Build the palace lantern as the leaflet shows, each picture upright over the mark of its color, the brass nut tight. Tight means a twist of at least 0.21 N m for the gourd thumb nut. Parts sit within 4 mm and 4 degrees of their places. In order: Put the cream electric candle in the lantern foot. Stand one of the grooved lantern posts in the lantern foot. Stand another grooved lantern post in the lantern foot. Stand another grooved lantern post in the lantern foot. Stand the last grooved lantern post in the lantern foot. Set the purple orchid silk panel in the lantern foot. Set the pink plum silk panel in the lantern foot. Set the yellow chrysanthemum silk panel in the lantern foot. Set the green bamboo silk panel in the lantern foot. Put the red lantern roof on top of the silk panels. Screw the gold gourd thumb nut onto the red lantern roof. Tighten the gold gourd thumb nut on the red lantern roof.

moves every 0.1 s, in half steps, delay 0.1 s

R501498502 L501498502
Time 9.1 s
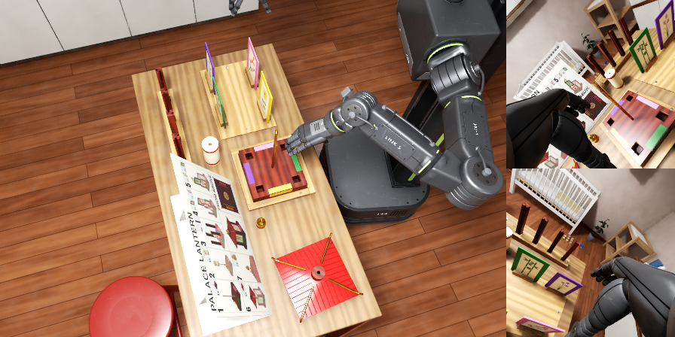C564 R502740493500600500400500494080t513490603i518589604m503590605r489590602l476588586e566692560 L539760397500600500600500506081t513510603i518411604m503410605r489410602l476412586e623724352

R501494502 L501494502
R503482503e498484499 L501480502e498480501
R503464503e498466499 L503462503e498462499
R503446503e499450498 L503444503e498448499
R503436503e501446498 L503436503e498444501
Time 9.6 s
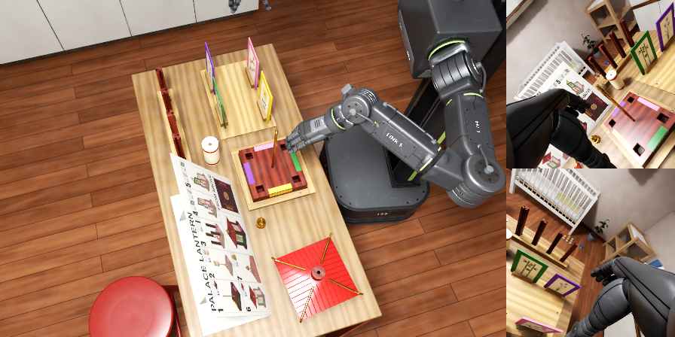C564 R502736493500600500400500494080t513490603i518589604m503590605r489590602l476588586e566689560 L539756397500600500600500506081t513510603i518411604m503410605r489410602l476412586e622721352

R501438502e501448498 L502438501e498446501
R502446501e499452498 L502446501e498448501
R502452501e499454498 L501452502e498450501
R501456502e498456499 L501456502e498452499
R503466503e496458501 L501466502e498456499
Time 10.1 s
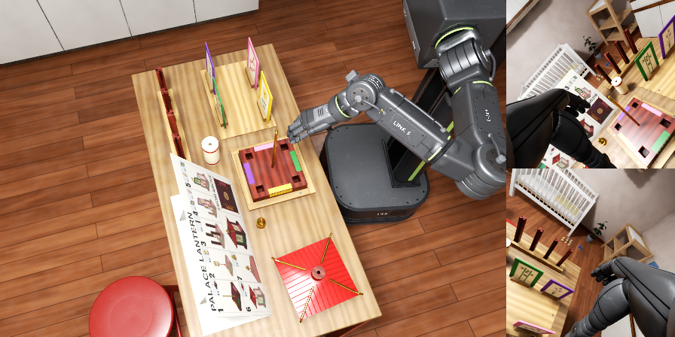C564 R502724493500600500400500494080t513490603i518589604m503590605r489590602l476588586e566678560 L539743397500600500600500506081t513510603i518411604m503410605r489410602l476412586e622709353

hold
hold
R501500502
hold
hold
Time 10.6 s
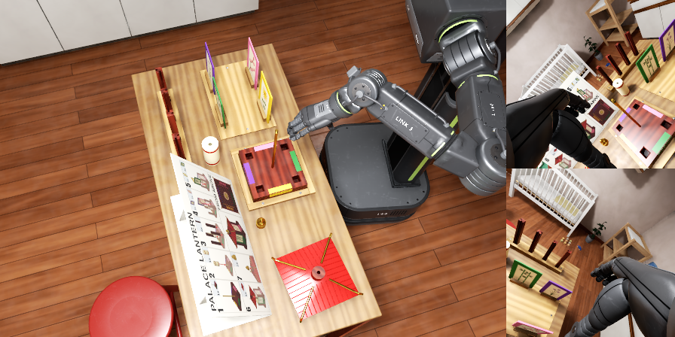C564 R502721493500600500400500494080t513490603i518589604m503590605r489590602l476588586e565672560 L539740397500600500600500506081t513510603i518411604m503410605r489410602l476412586e622704352

hold
B501502502
B506510509
B513523520
B520535531
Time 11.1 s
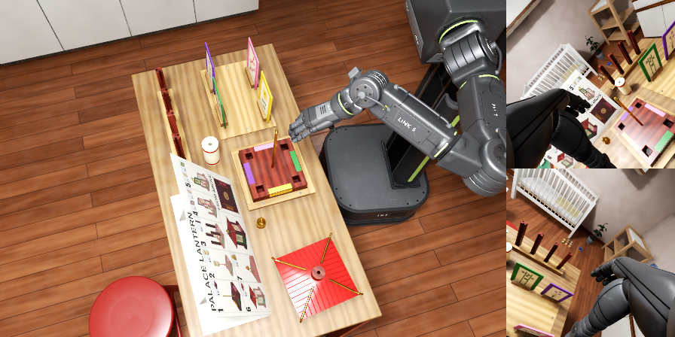C564 R501720490500600499400500492080t513490603i518589604m503590605r489590602l476588586e564672558 L540739394500600499600500508081t513510603i518411604m503410605r489410602l476412586e623704350

B525544538
B528549542
B527549542
B524544539
B519535531
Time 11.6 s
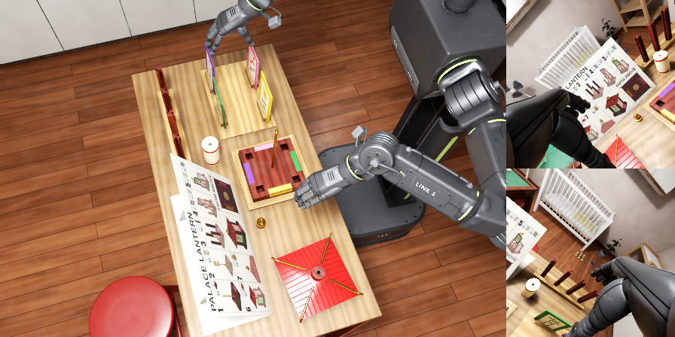C564 R489721440500600501402500478080t513490603i518589604m503590605r489590602l476588586e543672521 L541741351501600501597499522081t513510603i518411604m503410605r489410602l476412586e631704324

B513523520
B506510509
hold
L501496511
hold
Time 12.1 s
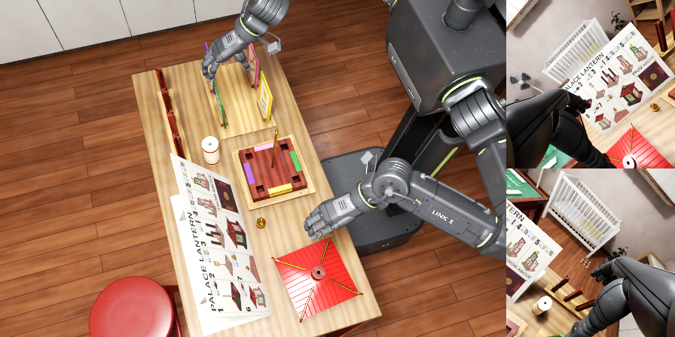C564 R488720425500600500404500473080t513490603i518589604m503590605r489590602l476588586e536672505 L545740339500600500596500527081t513510603i518411604m503410605r489410602l476412586e636704313

hold
hold
hold
hold
hold
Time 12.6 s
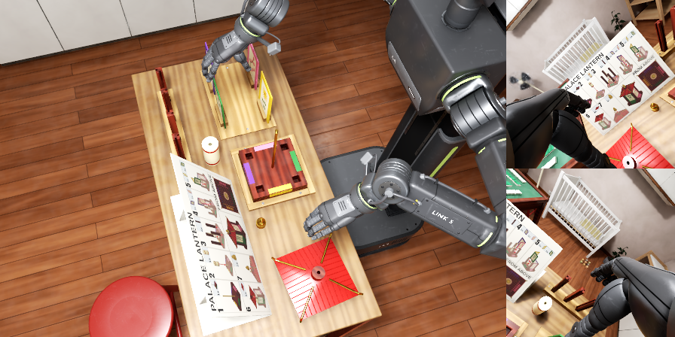C564 R488721424500600500404500473080t513490603i518589604m503590605r489590602l476588586e535672504 L545740338500600500596500527081t513510603i518411604m503410605r489410602l476412586e636704313

hold
hold
hold
hold
Rr500499500
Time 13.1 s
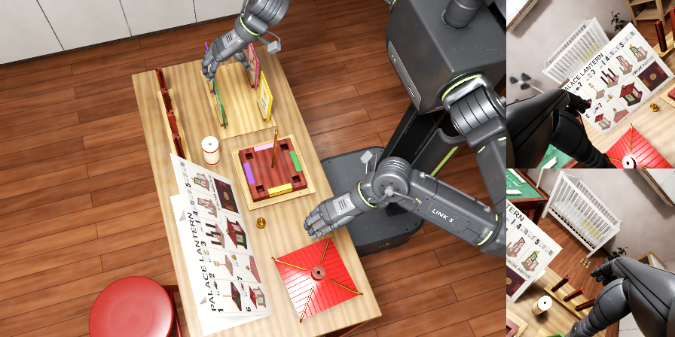C564 R488720425500600500404500473080t513490603i518589604m503590605r489590602l476588586e536672504 L545740338500600500596500527081t513510603i518411604m503410605r489410602l476412586e636704313

Ri501500500m501500500r500483501l501493503
Ri502500500r501456489l503469505
Rm502500500r502448464l506449488
Rr502466456l505455464
Rr501488467l504479461
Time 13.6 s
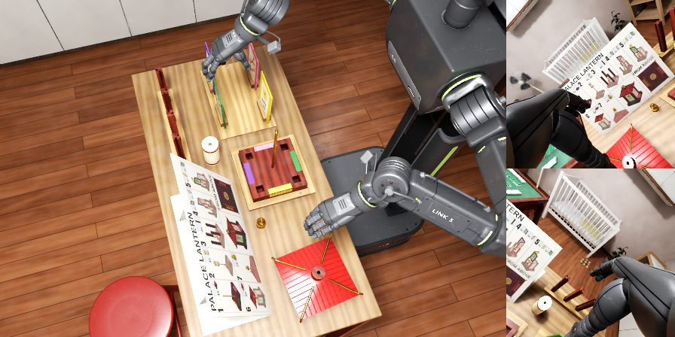C564 R488720425500600500404500473080t513490603i520589604m505590605r491538579l479543583e536672504 L545740338500600500596500527081t513510603i518411604m503410605r489410602l476412586e636704313

Rl500497477
Rr500500496l500500495
Rl500500498
Rr500500499 Lr500501500
Rr500500499l500500499 Li501500500m501500500r500517501l501507503
Rl500500499 Li502500500r501544490l503531505
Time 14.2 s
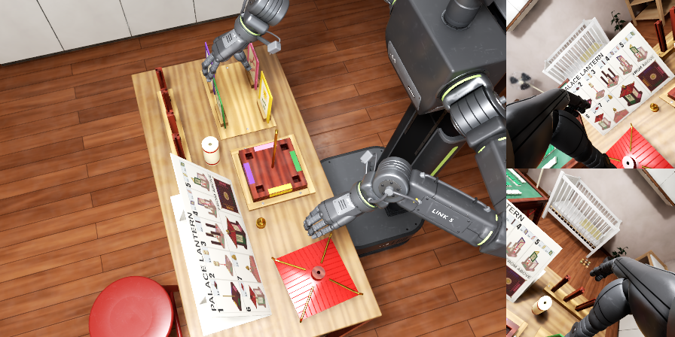C564 R488720425500600500404500473080t513489603i520589604m505590605r492533556l482532551e536672504 L545740338500600500596500527081t513510603i518411604m503410605r489411602l476412586e636704313

Lm502500500r502553464l506551488
Lr502536457l505545464
Ll504521461
Ll500503477
Lr500500497l500500495
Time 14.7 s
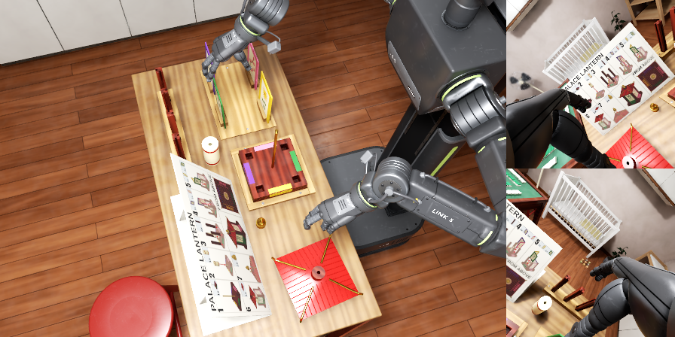C564 R488720425500600500404500473080t513489603i520589604m505590605r492534555l482532550e536672504 L545740338500600500596500527081t513511603i520411604m505410605r492467560l482468554e636704313

R501502502t500503501i500495501m500497500 L501500502500502500500t500498501i500505501m500503500r500499496l500500498
R498518501498498499500t500508501i500492501m500492500 L501504498500510500500t500492501i500511501m500508500
R492540500494496498500t500510501m500490500 L502510494500522500500t500489501i500514501m500512500
R484568498490490497500t500505500i500495500m500495500 L501514488500538500500t500488500i500512500m500512500
R478588498486486496500t500501500i500499500m500499500 L500518485500550500500t500489500i500504500m500511500
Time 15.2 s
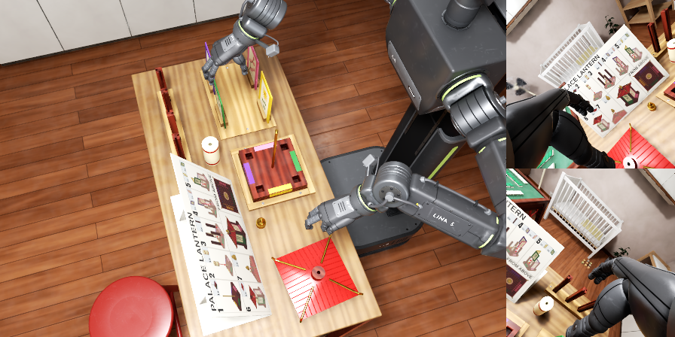C564 R487725424501600498404500471070t513498605i520581605m505581605r492534555l482532550e535674504 L545741337500600500598500519066t513501605i520424606m505420605r492466556l482467550e637705313

R476606498481482493500t500508501i500495500m500496500r500500499l501501499e474566520 L500518485499560502500t500494500i500504500m500505500
R474614497477478492500t500502500i500499500m500498500r500501500l501500500e474574520 L500518485499566502500t500496500i500501500m500501500
R474618497474474489500t500506500i500497500m500497500e474584518 L499518487499568502500t500492500i500504500m500502500r500500499l501500499
R472618497474474489500t500497499i500501500m500501500r500500501e477594517 L500518485500568500500t500499500i500501500
R470620496472474488500e480596507 L500518485500568500500t500495500i500502500m500503500
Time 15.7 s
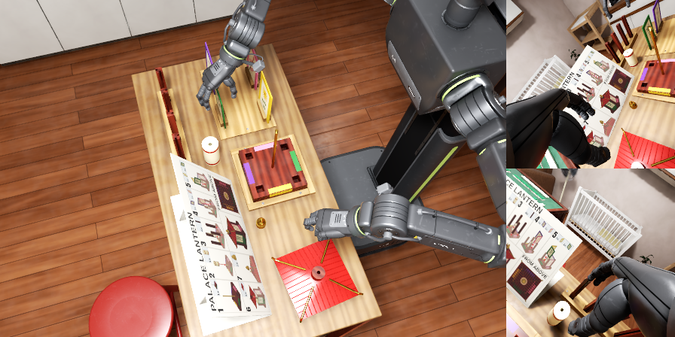C564 R481749422509598484410501456061t513503605i520577605m505578605r492534555l482533550e529689508 L544746334500600500596500471048t513490604i520430606m505428605r492466555l482467550e639708313

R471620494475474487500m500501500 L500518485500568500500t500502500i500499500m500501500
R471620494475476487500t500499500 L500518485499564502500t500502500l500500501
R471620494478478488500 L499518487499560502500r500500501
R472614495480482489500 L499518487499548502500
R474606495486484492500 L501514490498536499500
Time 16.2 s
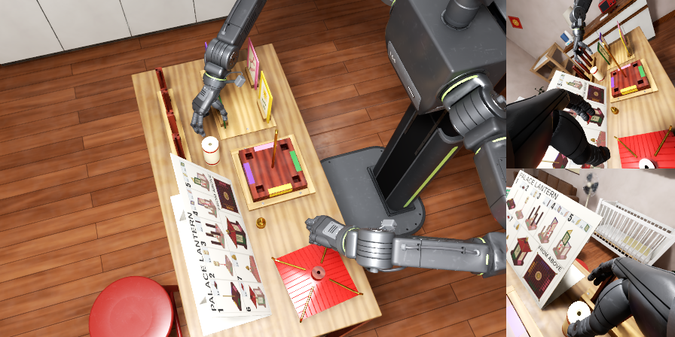C564 R475776420524593471421501439066t513500604i520578605m505579605r492534556l482532550e525712507 L544751330500600501570500428049t513491604i520429606m505430605r492466556l482467550e633706312

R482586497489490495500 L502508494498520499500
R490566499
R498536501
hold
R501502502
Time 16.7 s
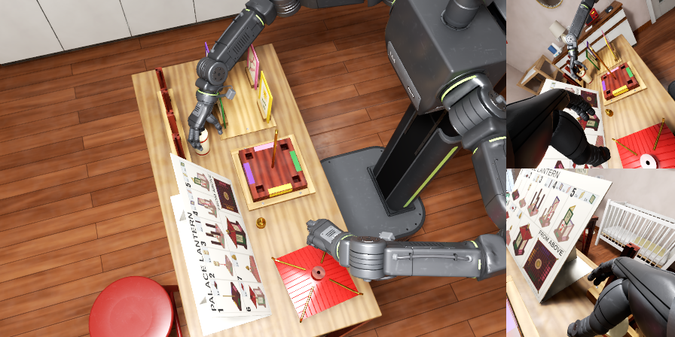C564 R472792419529590467425500434066t513500604i520578605m505579605r492534556l482532550e526731500 L544752329500600500561500420049t513491604i520429606m505430605r492466556l482467550e630705312

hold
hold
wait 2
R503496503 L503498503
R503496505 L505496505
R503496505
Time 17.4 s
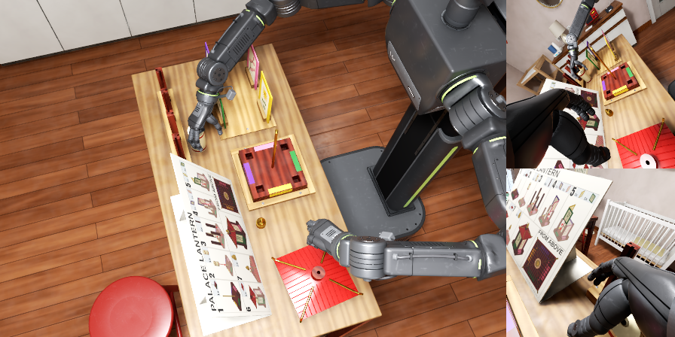C564 R472792419529590467424500435066t513500604i520578605m505579605r492534556l482532550e526731500 L544752329500600500561500420049t513492604i520429606m505430605r492466556l482467550e630705312

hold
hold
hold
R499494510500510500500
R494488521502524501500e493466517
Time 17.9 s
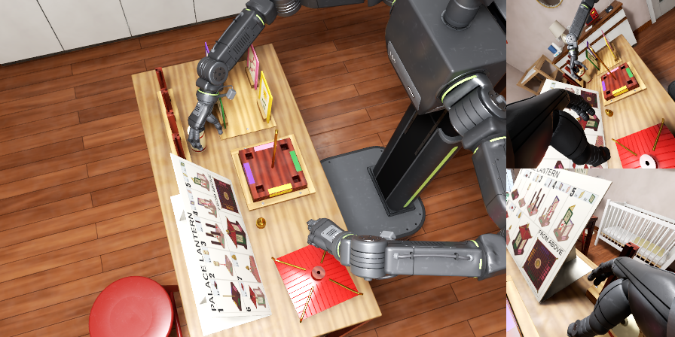C564 R472792419528590466424500435066t513500604i520578605m505579605r492534556l482532550e526731500 L544752329500600500561500421049t513492604i520429606m505430605r492466556l482467550e630705312

R488486530504540501500e492438521
R485486533503550503500e489418510
R483490533504558501500e493436504
R481494532504562501500 Le496492501
R476496529504562501500
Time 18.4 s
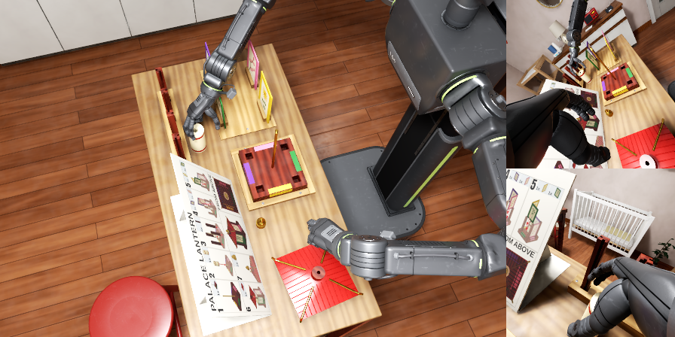C564 R468790425515591462407501464066t513500604i520578605m505579605r492534556l482532550e525718504 L544752329500600500561500421049t513492604i520429606m505430605r492466556l482467550e630705312

R469498529503560503500
R472506526501544502500
R477514523502526501500
R486514515
R494508507500504500500
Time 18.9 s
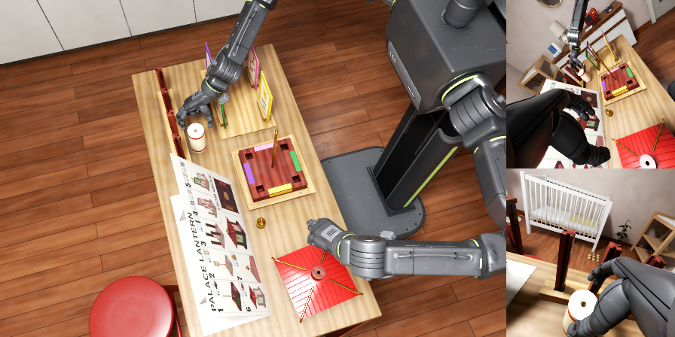C564 R461791430501592461400500498066t513500604i520578605m505579605r492534556l482532550e525719504 L544752329500600500561500421049t513492604i520429606m505430605r492466556l482467550e630704312

hold
hold
R503498503
R503500503
R503514503
R501530502t500503500i500498500m500498500
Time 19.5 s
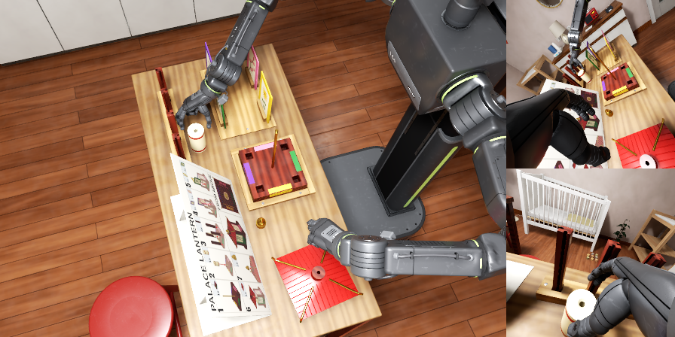C564 R461792431501592461400500499066t513500604i520578605m505579605r492534556l482532550e525720504 L544752329500600500561500421049t513492604i520429606m505430605r492466556l482467550e630704312

R502538501t500506500i500495500m500495500
R502536501
R503524503t500506500i500495500m500495500
Rt500505500i500495500m500495500
Rt500505500i500495500m500495500
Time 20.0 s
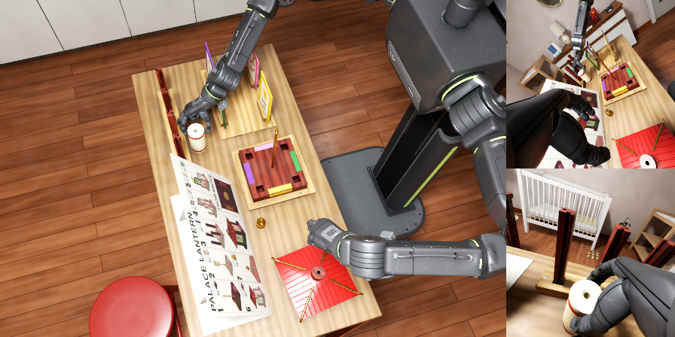C564 R461799431501592461400500499053t513507604i520572605m505573605r492534556l482532550e525725502 L544752329500600500561500421049t513492604i520429606m505430605r492466556l482467550e630704312

Rt500505500i500495500m500495500
Rt500505500i500495500m500495500
Rt500499500i500501500m500495500
Rt500507500i500497500m500497500r500500499
Rt501516498i500493499m500494498r500500497l500500498
R504486501t501525495i499489498m500491497
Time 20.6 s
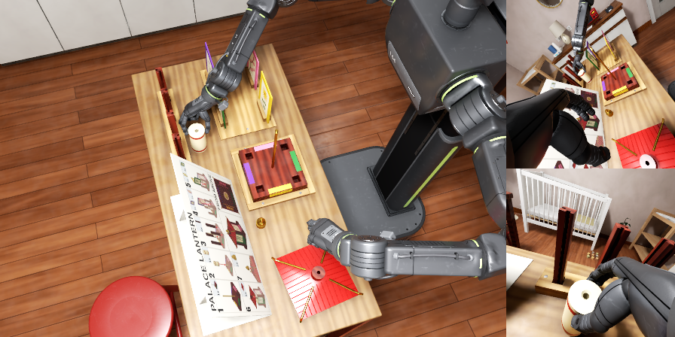C564 R461799431501592461400500499046t513509604i520569605m505567606r492534556l482532550e525725502 L544752329500600500561500421049t513492604i520429606m505430605r492466556l482467550e630704312

R508470500m500490497l501500498
R523446498t502524495i499487498m500488497r500500498l501500498e497464518
R545426495t502523495r500500498e499452529
R562408492r500500498l500500498e504444540
R571396490e506440541
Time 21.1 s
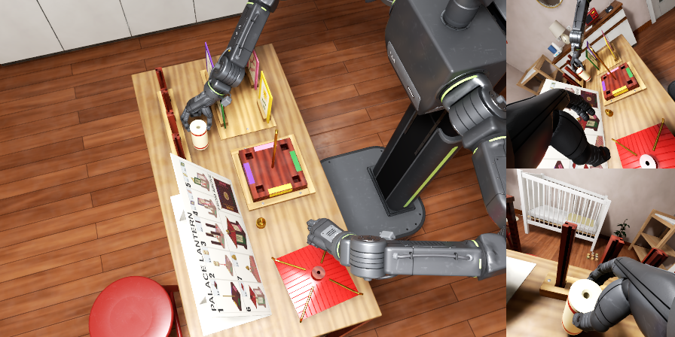C564 R464792430500592461400500499043t513512604i520568605m506567605r492534552l483533547e525720506 L544752329500600500561500420049t513492604i520429606m505430605r492466556l482467550e630704312

R575390489r500500498l500500498e509440537
R576388487e508440525
R574388485e509442521
R577390483r500501498l500501499e509442513
R577390481e509440505
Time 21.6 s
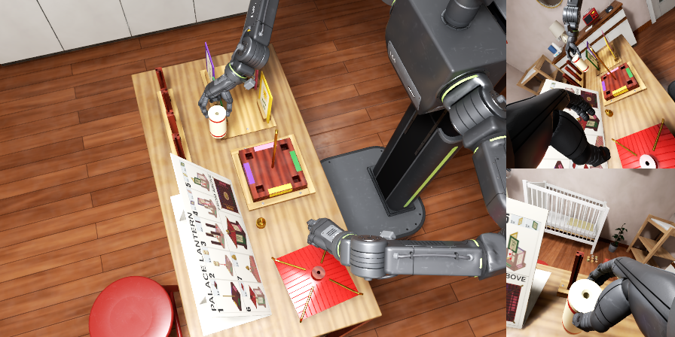C564 R480768427500592461400499499043t513512604i520568605m506567605r492533550l482533545e527707514 L544752329500600500561500421049t513492604i520429606m505430605r492466556l482467550e630704312

R578392478e509440498
R580392474e508442492
R582396470e509440484
R586402465e508440471
R590410456t503523495r500501499l500501499e509430457
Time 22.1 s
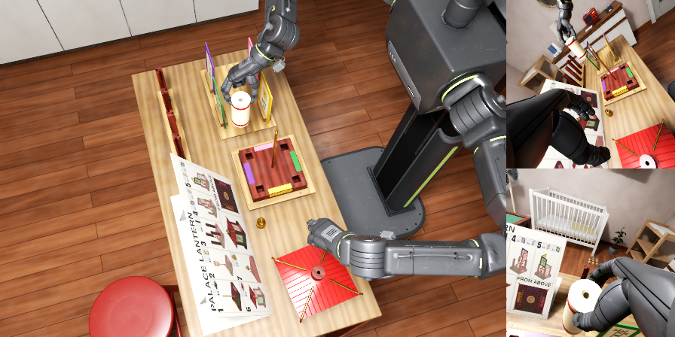C564 R497744421500592461400499499043t513512604i520568605m506567605r492534548l482534544e529694514 L544752329500600500561500420049t513492604i520429606m505430605r492466556l482467550e630704312

R593430446e516414440
R590452441e522412427
R572484449e514440433
R549508465
R525514484
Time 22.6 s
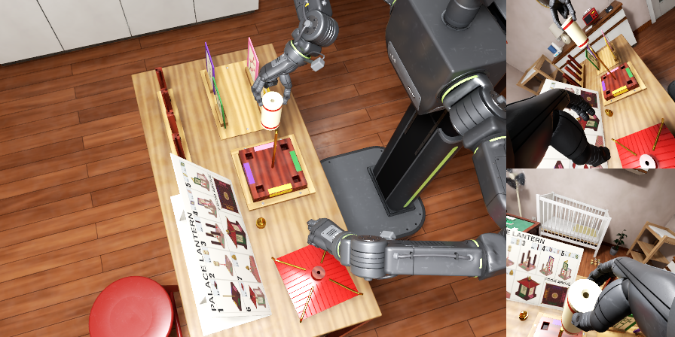C564 R517730410500592461400500499043t514512605i520568605m506567605r492535547l482535543e533677502 L544752329500600500561500420049t513492604i520429606m505430605r492466556l482467550e630704312

hold
hold
hold
hold
R502506501501500498500
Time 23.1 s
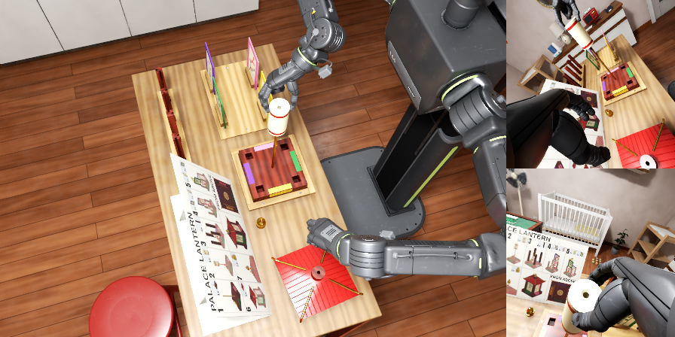C564 R519732407501592461400500499043t514512605i520568605m506567605r492535547l482535543e532676499 L544752329500600500561500420049t513492604i520429606m505430605r492466556l482467550e630704312

R500512500
R499516502
R499516504
R501518504
R501520502
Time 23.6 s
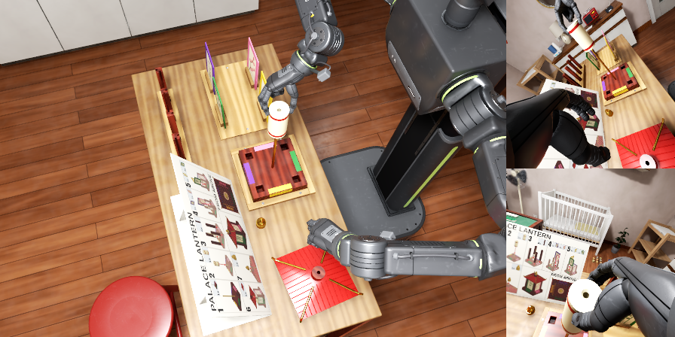C564 R519735407501592461400501499043t514512605i520568605m506567605r492535547l482535543e531678498 L544752329500600500561500421049t513492604i520429606m505430605r492466556l482467550e630704312

R503530503
R501542502
R501562502e488528484
R501580502e485536479
R503594503500500500500
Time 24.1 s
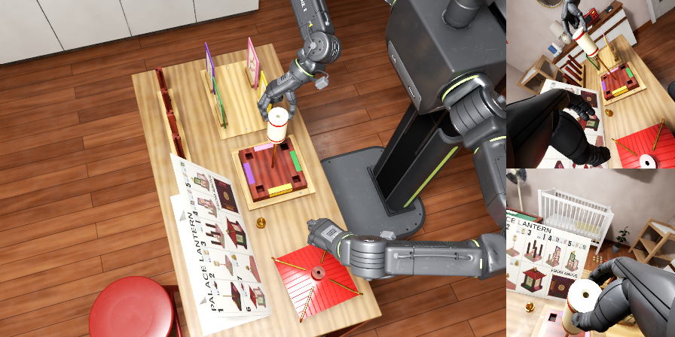C564 R519743407501592461400501499043t514512605i520568605m506567605r492535547l482535543e529682496 L544752329500600500561500421049t513492604i520429606m505430605r492466556l482467550e630704312

R503604503
R503610505
R501612504e482572474
R501610502e486572474
R503606503t501524495r499501499l500501500e490572475
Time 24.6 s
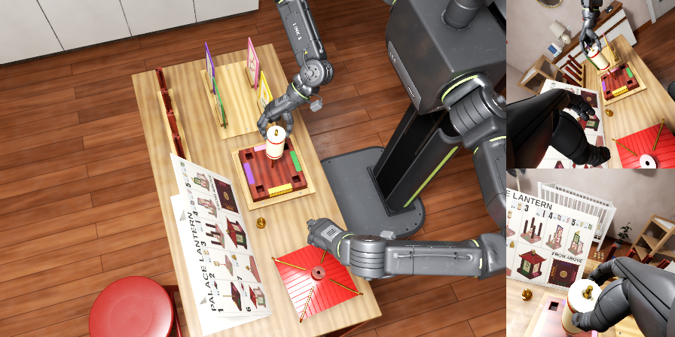C564 R519767407502592461400501499043t514512605i520568605m506567605r492535547l482535543e525696491 L544752329500600500561500421049t513492604i520429606m505430605r492466556l482467550e630704312

R503596503e493570481
R503580503e496560484
R501560502e497544489
R503542503e499530487
R503522503
